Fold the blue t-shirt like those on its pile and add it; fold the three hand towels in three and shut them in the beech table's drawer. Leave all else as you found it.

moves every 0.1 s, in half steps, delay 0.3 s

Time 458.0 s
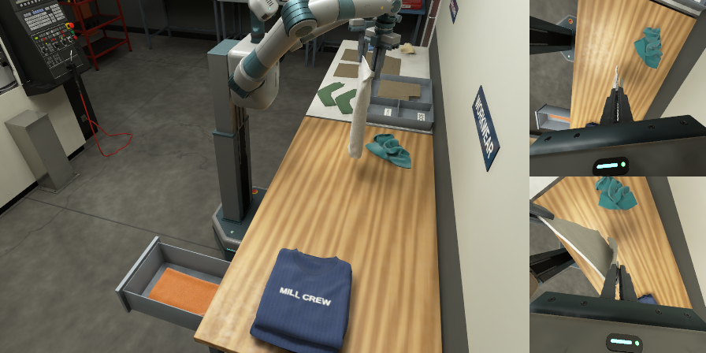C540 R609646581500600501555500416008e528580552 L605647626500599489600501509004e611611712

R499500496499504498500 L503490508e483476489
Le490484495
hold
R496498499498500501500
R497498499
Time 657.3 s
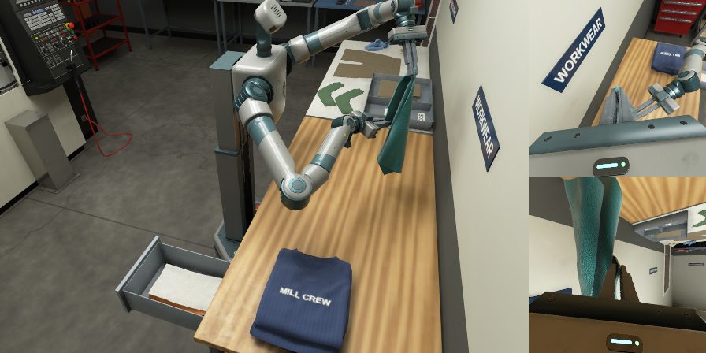C540 R628691571580527553449485585011e525696470 L638636562511574434401500483005e620618685

hold
hold
hold
hold
hold
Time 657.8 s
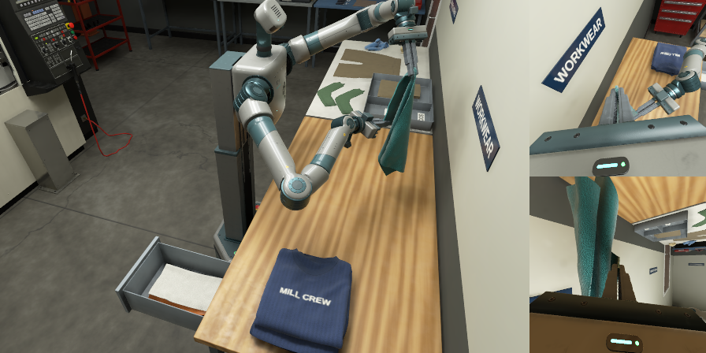C540 R628691571580527553449485585004e525696470 L638636562511574434401500483005e620618685

hold
hold
hold
hold
hold
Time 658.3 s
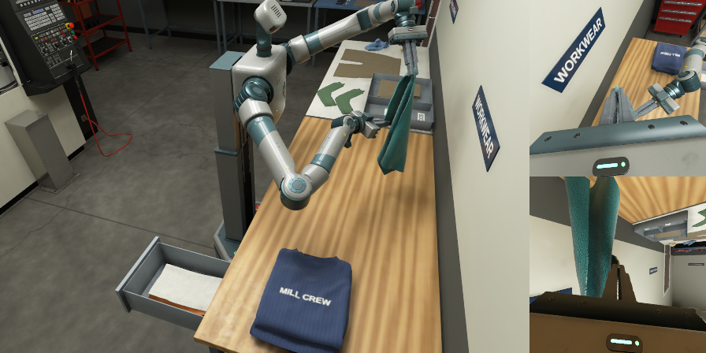C540 R628691571580527553449485585004e525696470 L638636562511574434401500483005e620618685

hold
hold
hold
hold
hold
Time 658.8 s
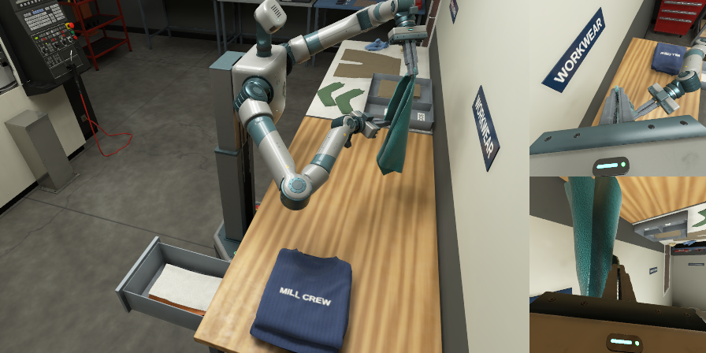C540 R628691571580527553449485585004e525696470 L638636562511574434401500483005e620618685

hold
hold
hold
hold
hold
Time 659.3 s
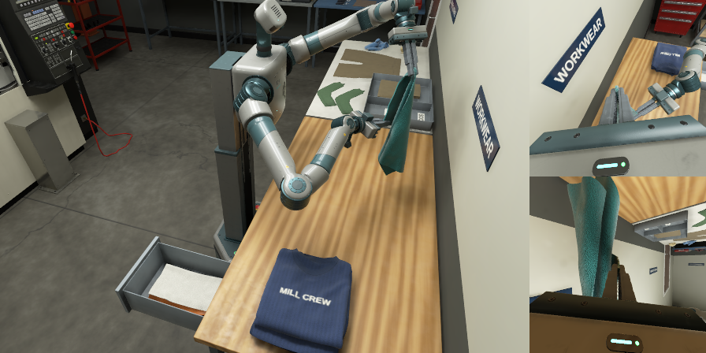C540 R628691571580527553449485585004e525696470 L638636562511574434401500483005e620618685

hold
hold
hold
hold
hold
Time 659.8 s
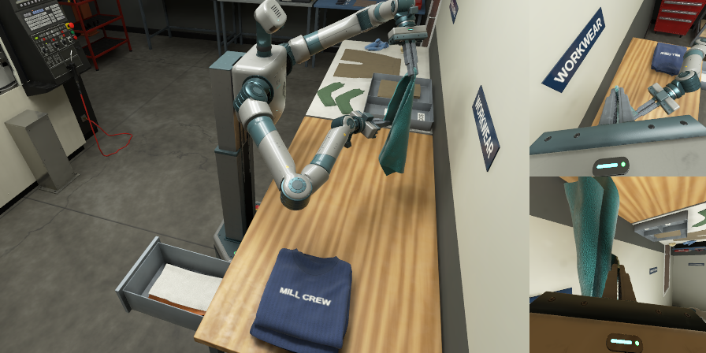C540 R628691571580527553449485585004e525696470 L638636562511574434401500483005e620618685

hold
hold
hold
hold
hold
